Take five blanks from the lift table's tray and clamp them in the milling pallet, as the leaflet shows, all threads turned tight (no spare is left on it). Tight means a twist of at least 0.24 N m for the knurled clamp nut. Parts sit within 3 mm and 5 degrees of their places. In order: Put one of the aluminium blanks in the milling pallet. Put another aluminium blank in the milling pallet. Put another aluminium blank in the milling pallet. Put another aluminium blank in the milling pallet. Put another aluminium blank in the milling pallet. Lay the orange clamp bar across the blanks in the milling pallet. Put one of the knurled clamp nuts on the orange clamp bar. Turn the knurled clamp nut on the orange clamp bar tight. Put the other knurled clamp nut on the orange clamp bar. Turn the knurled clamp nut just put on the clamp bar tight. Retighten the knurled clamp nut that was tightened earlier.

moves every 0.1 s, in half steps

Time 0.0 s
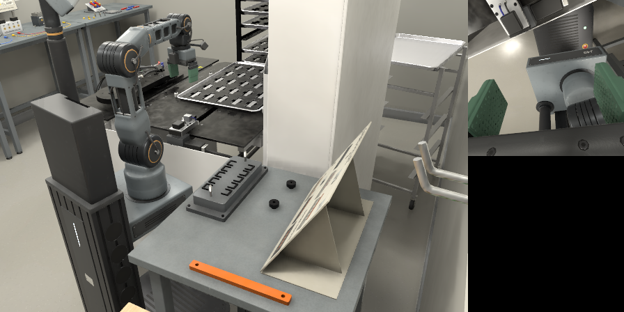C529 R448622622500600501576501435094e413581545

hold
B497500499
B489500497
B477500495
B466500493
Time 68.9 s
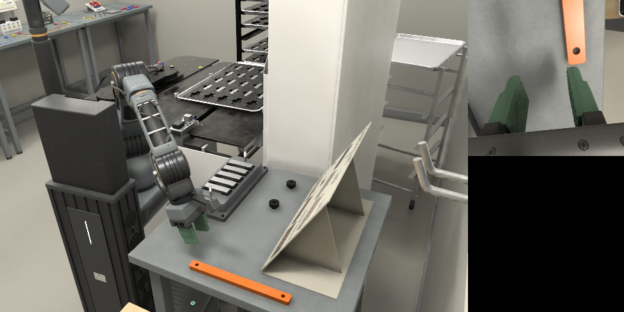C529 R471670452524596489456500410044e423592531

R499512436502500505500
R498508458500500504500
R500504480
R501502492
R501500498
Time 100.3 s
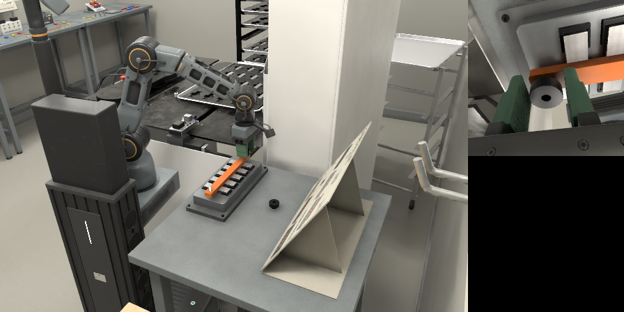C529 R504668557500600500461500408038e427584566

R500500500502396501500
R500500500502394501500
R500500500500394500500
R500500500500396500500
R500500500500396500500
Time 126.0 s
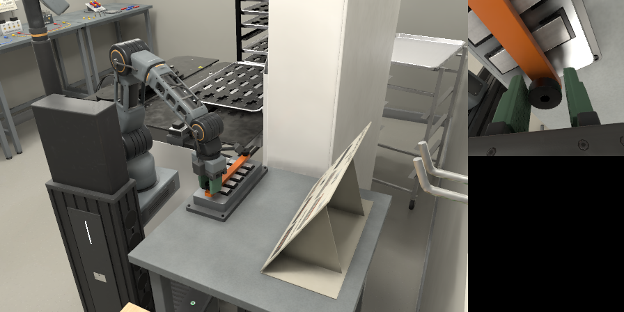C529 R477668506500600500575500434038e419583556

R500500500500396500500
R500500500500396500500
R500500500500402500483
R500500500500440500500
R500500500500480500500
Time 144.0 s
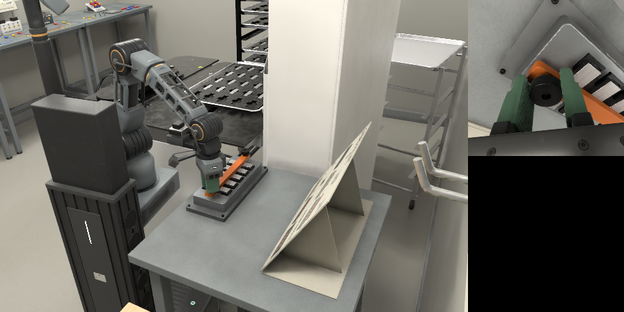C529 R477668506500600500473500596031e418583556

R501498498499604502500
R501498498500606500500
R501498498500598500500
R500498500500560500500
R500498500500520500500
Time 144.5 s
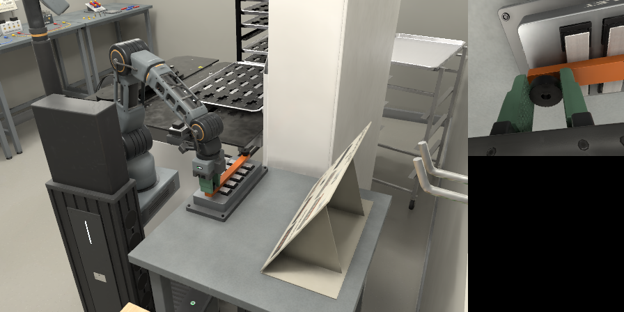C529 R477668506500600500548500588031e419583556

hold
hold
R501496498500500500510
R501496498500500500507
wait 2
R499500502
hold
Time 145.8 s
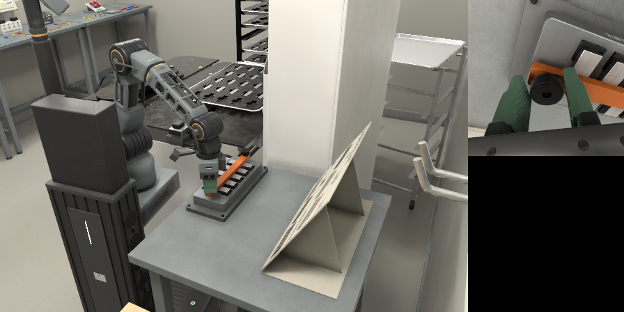C529 R477667506500600500486500599038e419583556

R500500500500396500500
R500500500502394501500
R500500500502394501500
R500500500500396500500
R499500502500396500500
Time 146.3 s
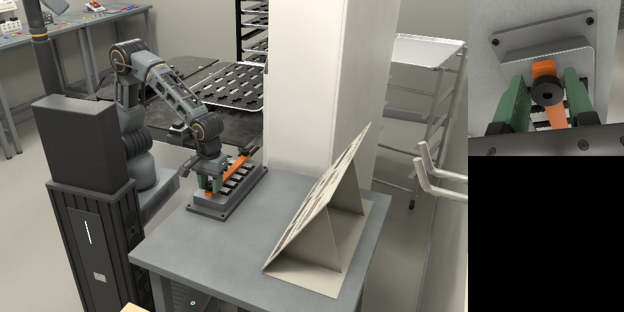C529 R477668506500600500409500541038e419583556

R500500500500396500500
R500500500502396501500
R500498500502394501500
R500500500500394500500
R500500500500396500500
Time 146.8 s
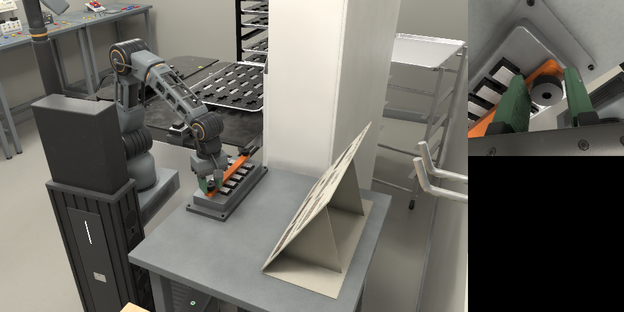C529 R477668506500600500417500444038e419583556

R500500500500396500500
R500500500502394501500
R500500500502394501500
R500500500500396500500
R500500500500396500500
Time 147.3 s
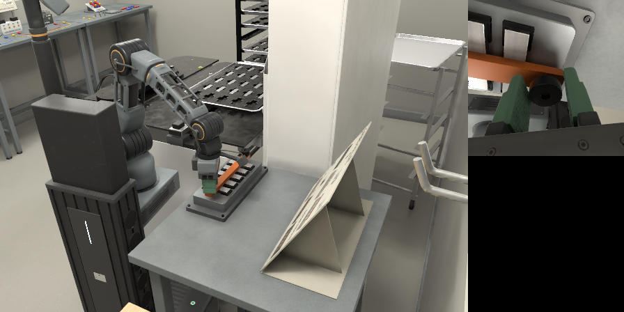C529 R477668506500600500503500400038e419583556

R500500500500394500500
R500500500500394500500
R500498500502396501500
R500498500502396501500
R500500500500396500500
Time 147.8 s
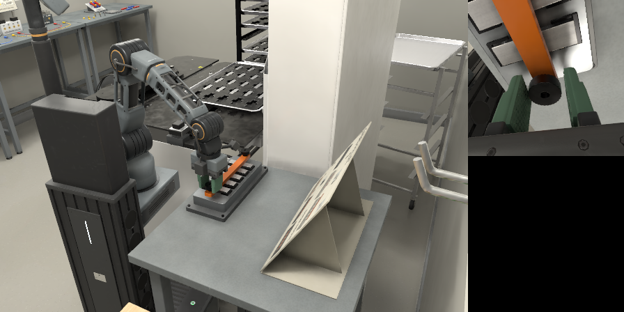C529 R477667506500600500587500450038e419583556

R500500500500394500500
R500500500500418500500
R500500500500462500500
hold
hold
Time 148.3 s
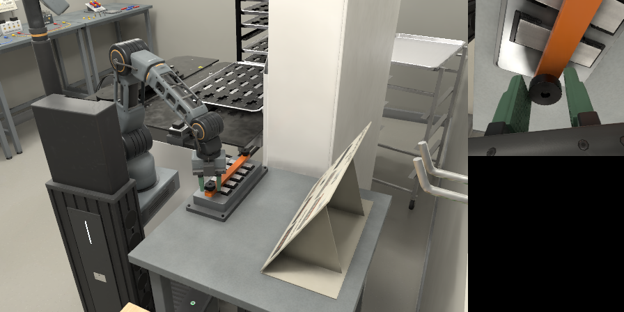C529 R477667506500600500600500505038e419583556

R500500500500502500482
hold
hold
hold
hold
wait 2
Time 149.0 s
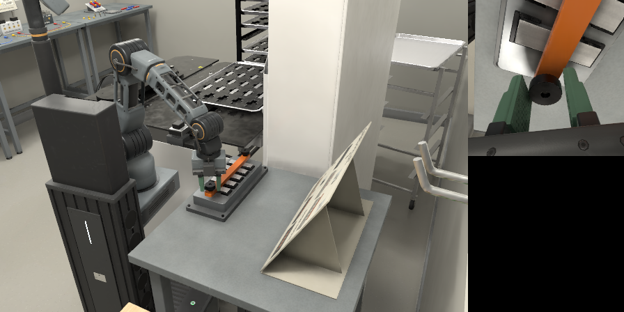C529 R477667506500600500600500504033e419583556

hold
hold
hold
R502500501500522500500
R502500501500564500500
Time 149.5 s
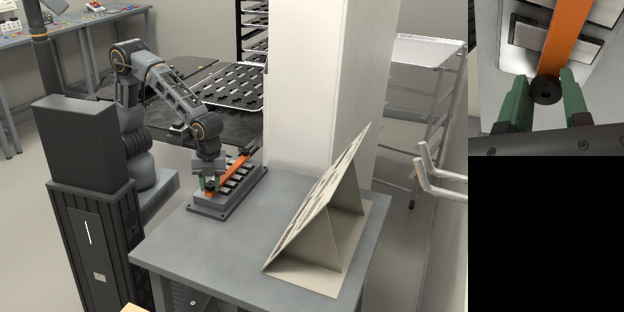C529 R477667506500600500600500491031e419583556

R502500501500594500500
R502500501500602500500
R502500501498602499500
R502500501498604499500
R503500499498604499500
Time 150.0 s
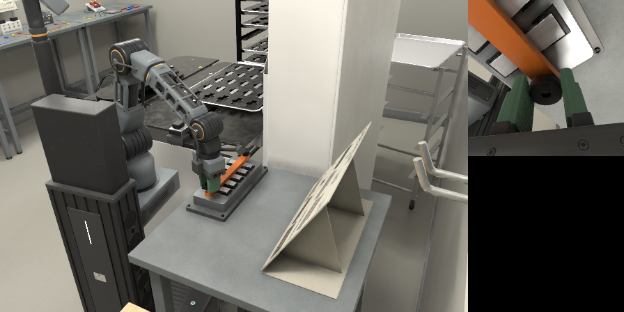C529 R477667506500600500549500413031e419583556

R503500499498604499500
R503500499498604499500
R503500499498602499500
R503500499498602499500
R503500499497604501500
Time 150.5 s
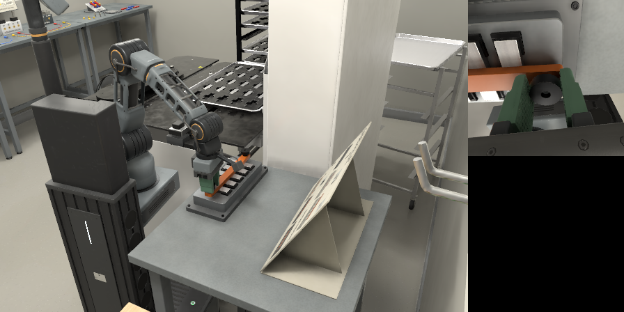C529 R477668506500600501455501411031e419583556

R503500499497604501500
R503500499497604501500
R503500499497604501500
R503500499497604501500
R501500498497602501500
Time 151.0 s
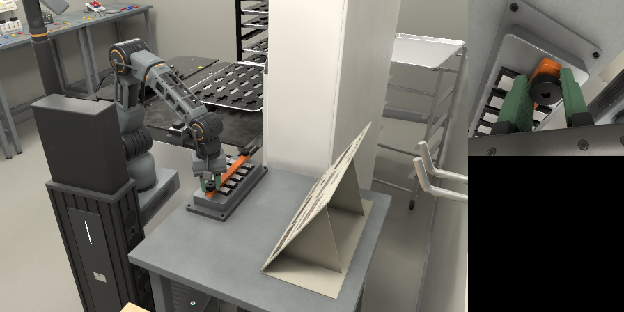C529 R477668506500600501401501488031e419583556

R501500498497602501500
R501500498497604501500
R501500498497604501500
R501498498499602502500
R501498498499602502500
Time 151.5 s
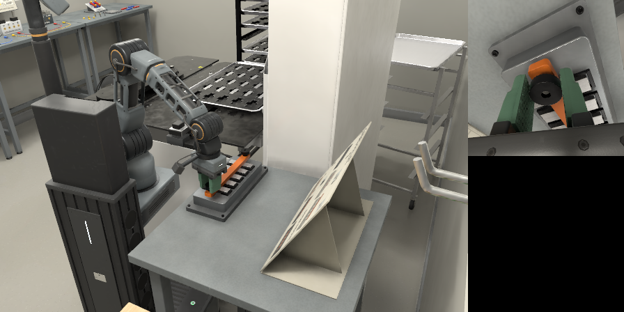C529 R477668506500600500435500576031e418583556

R501498498499604502500
R500500500500604500500
R503500499498580499500
R501500498498540499500
R501498498500514500500
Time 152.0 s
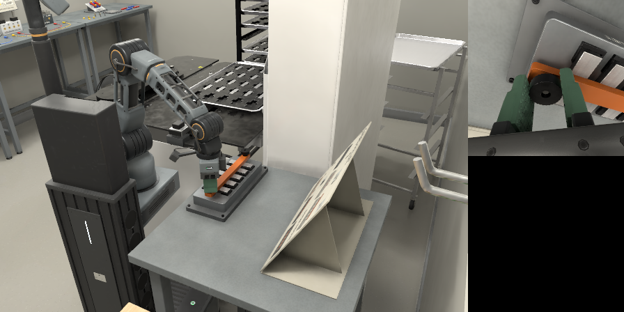C529 R477668506500600500493500600031e419583556

hold
hold
R500498500500504500511
hold
hold
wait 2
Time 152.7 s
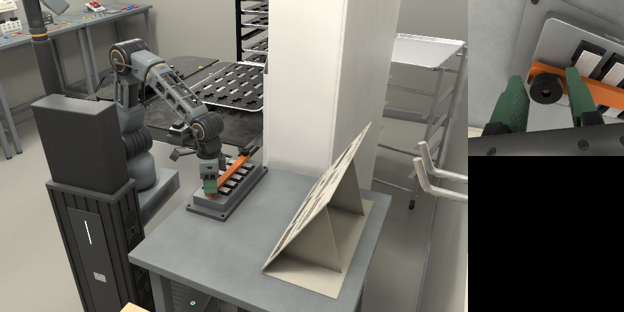C529 R477667506500600500495500600042e419583556

hold
R500492500
R500472500
R503464503500484500500
R507472514500456500500
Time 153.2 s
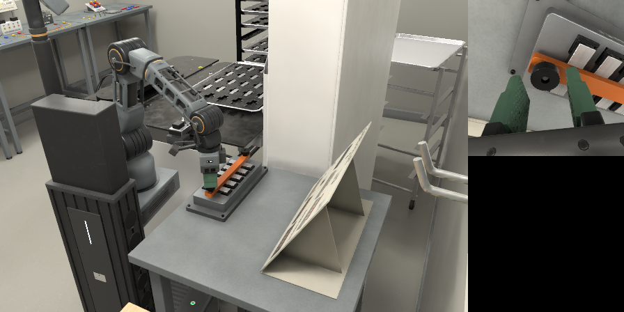C529 R477662506500600500486500599042e417582558

R511484520500434500500
R513492525500422500500
R513498525502416501500
R513500525502414501500
R513498525500416500500
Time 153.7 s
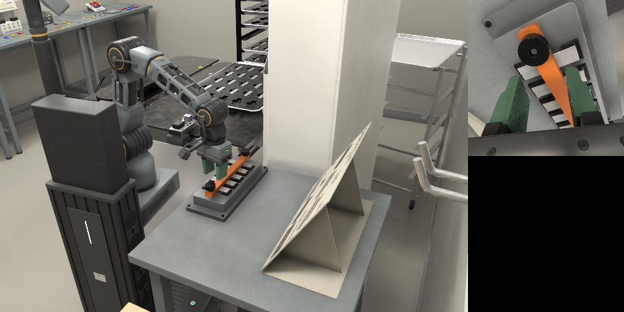C529 R481660513500600500420500561042e416582560

R515498526500416500500
R513498525502414501500
R513498525502414501500
R513498525501416498500
R513498525501416498500
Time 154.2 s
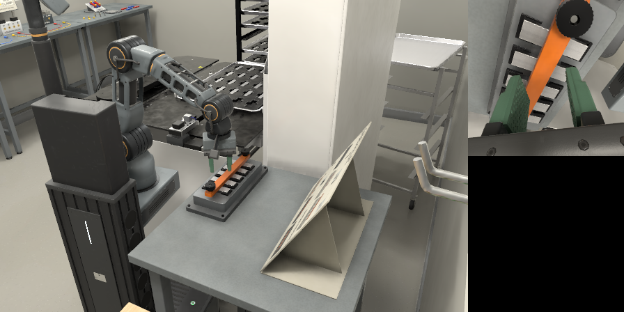C529 R485660520500600500401500483042e416582561

R515498526502414501500
R514500528502414501500
R512500527500416500500
R513498525500416500500
R513498525500414500500
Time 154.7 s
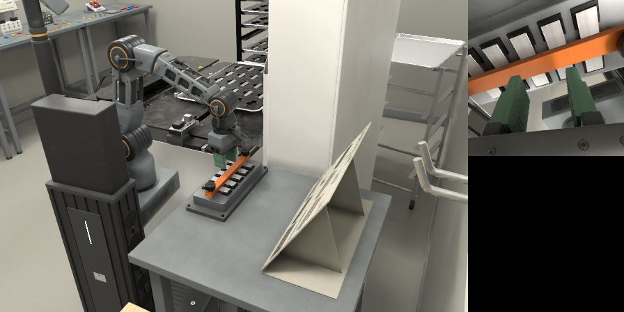C529 R489659528500600500446500416042e416582563

R513498525500416500500
R513498525502416501500
R515498526502414501500
R515498526500414500500
R513498525500416500500
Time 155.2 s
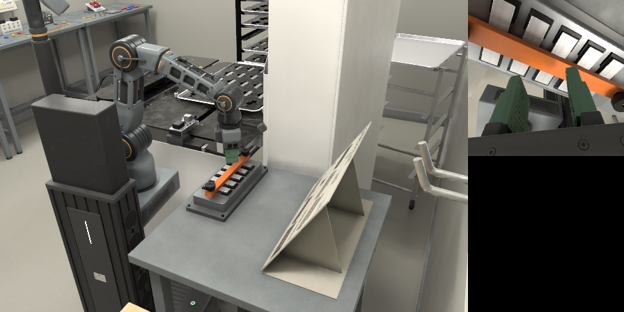C529 R492659535500600500525500403042e417582563

R513498525500416500500
R513500525500414500500
R513500525502414501500
R512498527502416501500
R515498526500416500500
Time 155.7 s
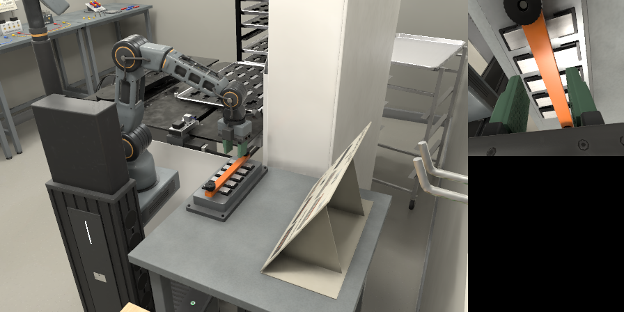C529 R496658542500600500588500453042e419582564

R515498526500416500500
R513498525500416500500
R513498525500414500500
R513500525502414501500
R513500525502416501500
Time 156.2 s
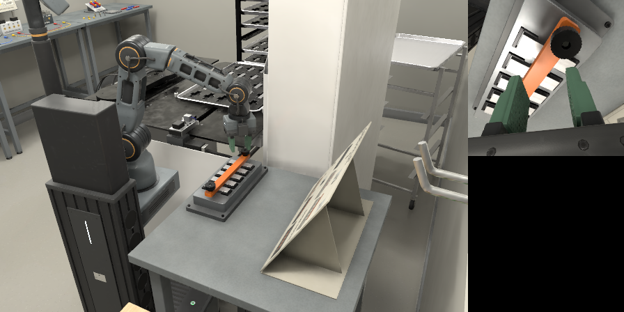C529 R500658550500600500595500532042e421582565

R513498525500416500500
R512498527500414500500
R513500525502418501500
R514502523502422501500
R509514519501438498500
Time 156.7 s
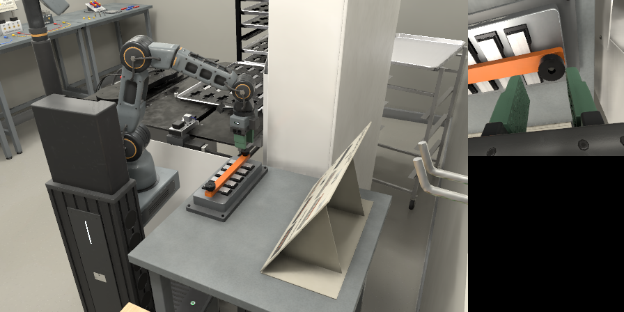C529 R504658557500600500545500589042e423583566

R504534510501464498500
R503544503500484500500
R501540503
R499526502
R498512499
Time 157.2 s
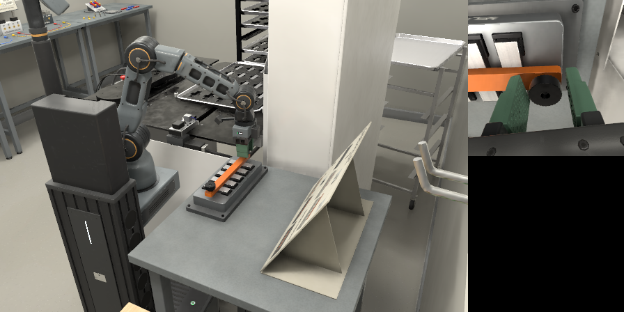C529 R504668558500600500534500594042e427584566

hold
hold
hold
R500500500500500500478
hold
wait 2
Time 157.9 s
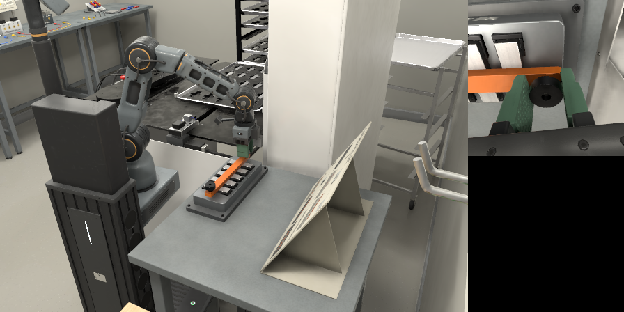C529 R504668557500600500534500594032e427584566

hold
hold
R500498500500526500500
R500498500500568500500
R500498500500598500500
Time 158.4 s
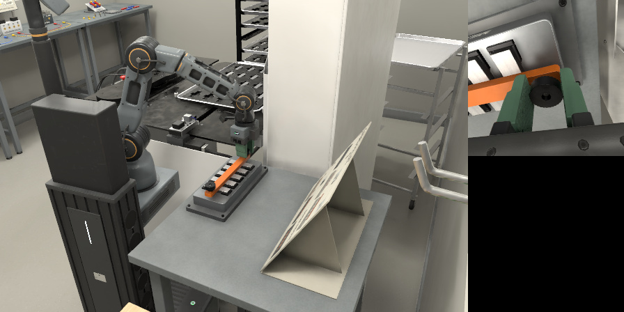C529 R504668557500600500563500577031e427584566

R500498500500608500500
R500498500498608499500
R500498500498608499500
R500498500498610499500
R500500500500610500500
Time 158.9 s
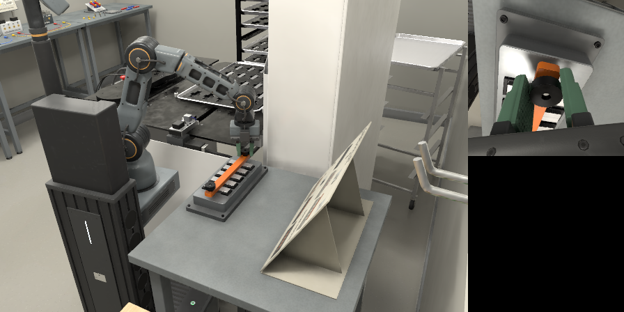C529 R504668557500600500599500486031e427584566

R500500500500608500500
R498500499500610500500
R498500499500610500500
R498500499500610500500
R499500502500612500500
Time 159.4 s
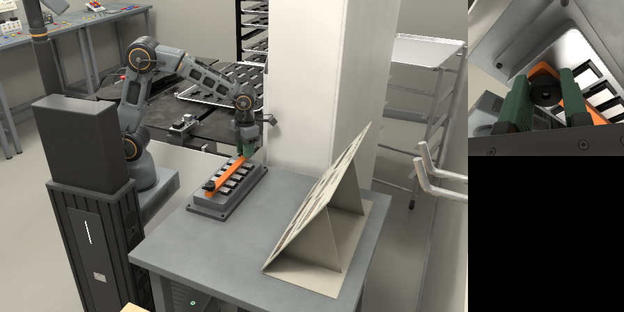C529 R504668557500600500541500409031e427584566

R499498502500612500500
R499498502500612500500
R500500500498612499500
R500500500498610499500
R500500500498610499500
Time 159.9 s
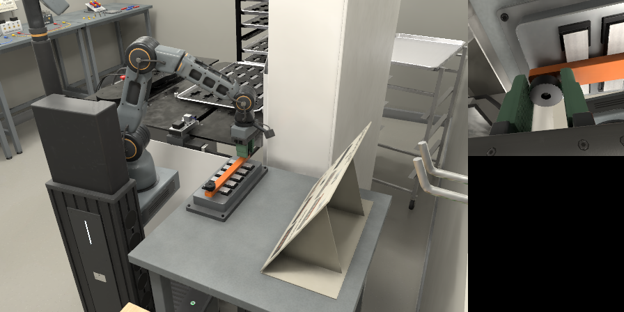C529 R504668557500600501442501418032e427584566

R500500500498610499500
R500500500497608501500
R500500500498586499500
R500500500498542499500
hold
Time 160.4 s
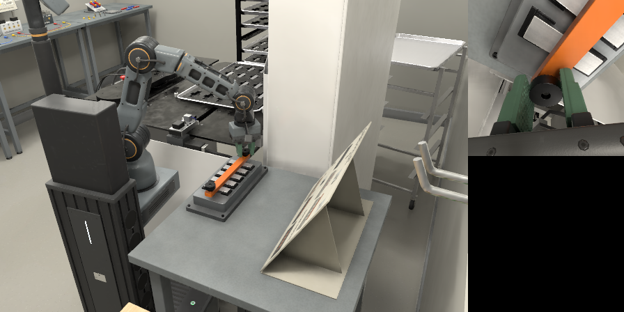C529 R504668557501600500404501473031e427584566

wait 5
R500502500
hold
hold
R500502500500502500520
hold
hold
hold
hold
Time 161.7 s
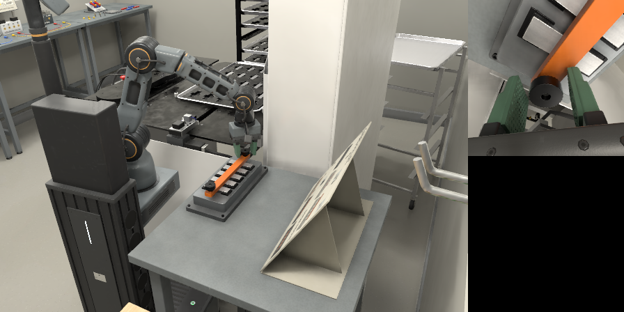C529 R504668557501600500403501474049e427584566

hold
R500490500
R500474500
R498450499
R496428500
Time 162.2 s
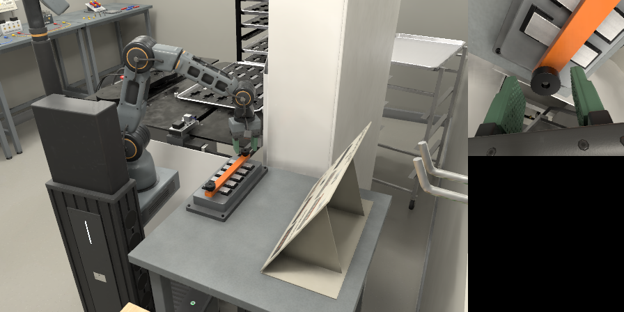C529 R504662557501600500403501474051e424583566

R488416502
R481414503
R480428502
R485450500
R493472501
